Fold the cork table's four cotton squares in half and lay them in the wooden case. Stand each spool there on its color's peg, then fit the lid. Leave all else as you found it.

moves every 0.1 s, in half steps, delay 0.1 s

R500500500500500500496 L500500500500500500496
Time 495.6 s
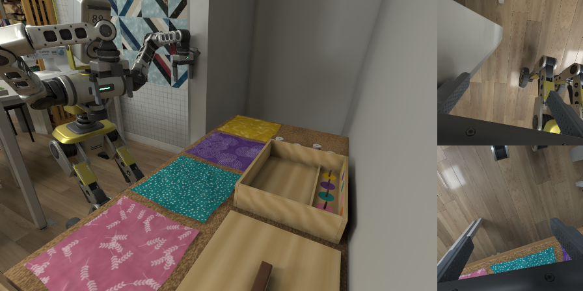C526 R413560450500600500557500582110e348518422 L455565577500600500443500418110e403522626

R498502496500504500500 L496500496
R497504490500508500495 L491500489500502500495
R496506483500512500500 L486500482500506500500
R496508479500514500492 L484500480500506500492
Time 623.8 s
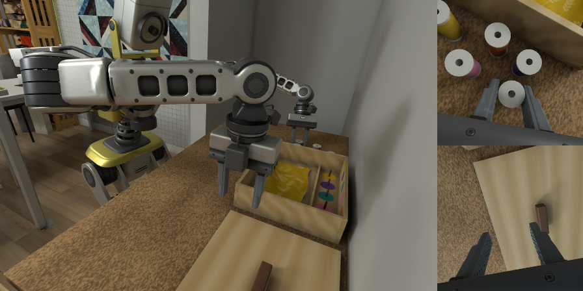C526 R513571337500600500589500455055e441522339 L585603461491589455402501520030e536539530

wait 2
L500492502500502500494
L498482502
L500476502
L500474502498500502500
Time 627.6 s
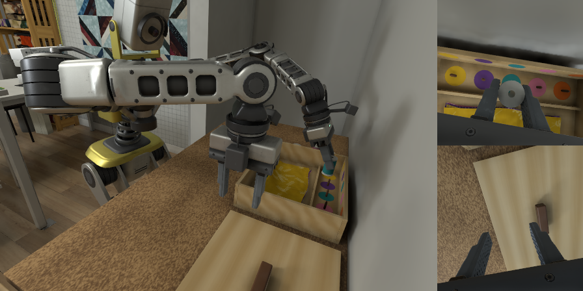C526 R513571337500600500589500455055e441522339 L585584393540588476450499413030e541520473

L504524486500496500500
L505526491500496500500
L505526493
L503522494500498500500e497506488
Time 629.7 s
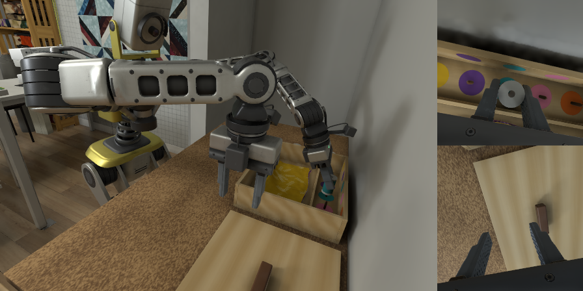C526 R513571337500600500589500455055e441522339 L587598389542588479455500411030e541528466

L500510500
L500510500
L500510500
L500508500
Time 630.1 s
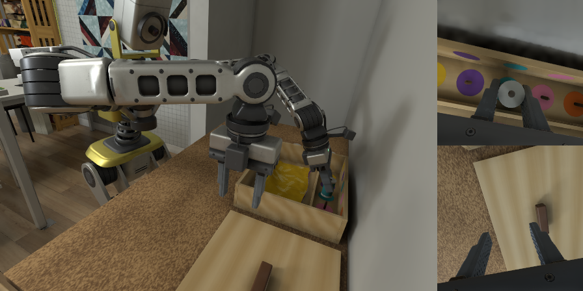C526 R513571337500600500589500455055e441522339 L587600389542588479455500411030e542530466

L500506500
L500504500
L500498500
hold
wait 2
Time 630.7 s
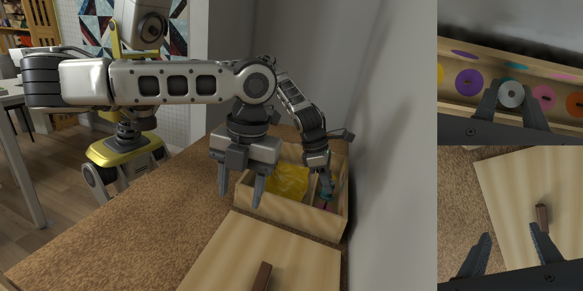C526 R513571337500600500589500455055e441522339 L587601389542588479455500411030e542530466

hold
hold
L500500500500500500514
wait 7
L500492500
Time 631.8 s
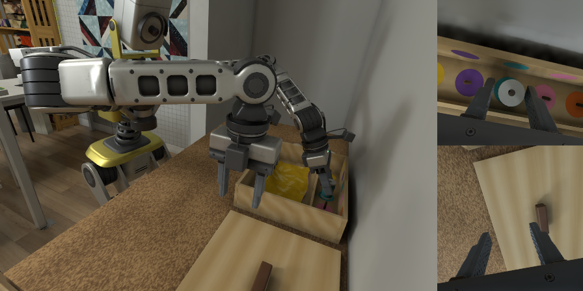C526 R513571337500600500589500455055e441522339 L587601389542588479455500411044e542530466

L498482500
L498474502
L498472502
L498468502
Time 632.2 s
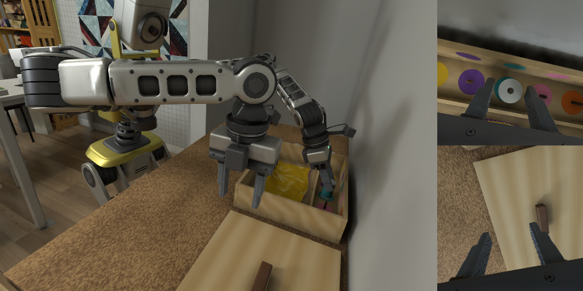C526 R513571337500600500589500455055e441522339 L586597389542588479455500411044e542529467

L496466504500500500503
L495462509
L492460517
L491466527
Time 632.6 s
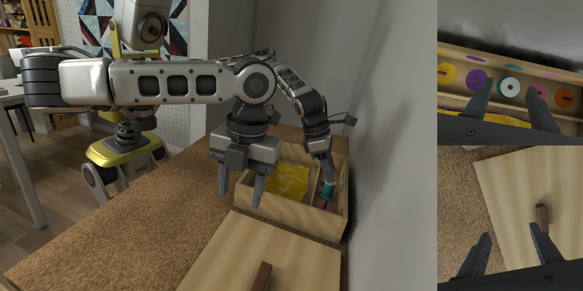C526 R513571337500600500589500455055e441522339 L585589391542588479455500411047e542525469

L490476537e502474536
L491486545
L492494551
L493498560
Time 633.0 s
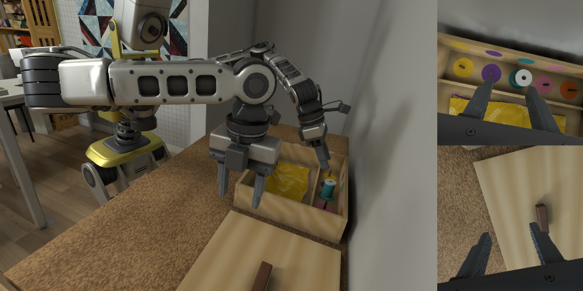C526 R513571337500600500589500455055e441522339 L583585399542588479455500411047e542520477

L495496564
L496498566
L496500566
L496500566
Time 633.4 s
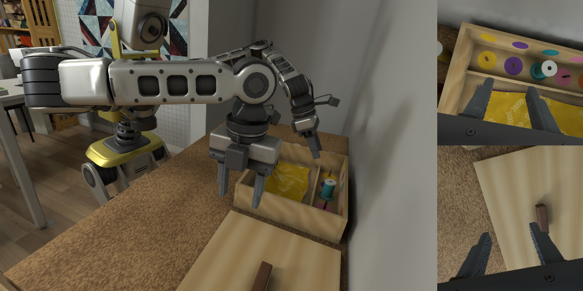C526 R513571337500600500589500455055e441522339 L582584413542588479455500411047e543519491

L495500566e496514566
L494500568e494518568
L494502570
L494502572
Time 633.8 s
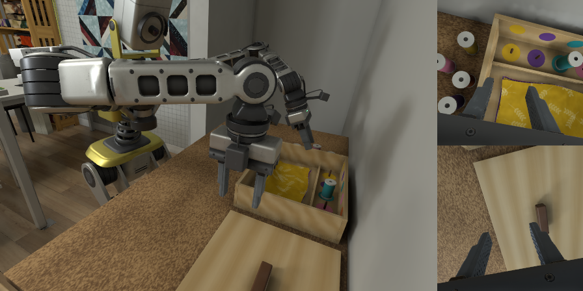C526 R513571337500600500589500455055e441522339 L581584428542588479455500411047e542521506

L494506570
L497506564
L497506558e482532554
L499506548e485534543
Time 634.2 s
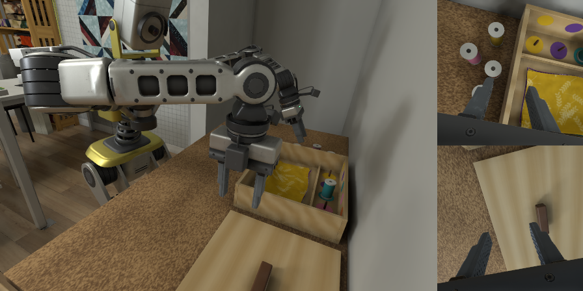C526 R513571337500600500589500455055e441522339 L580585442542588479455500411047e538526521

L502508538e486522533
L503508528
L504510521
L505516513
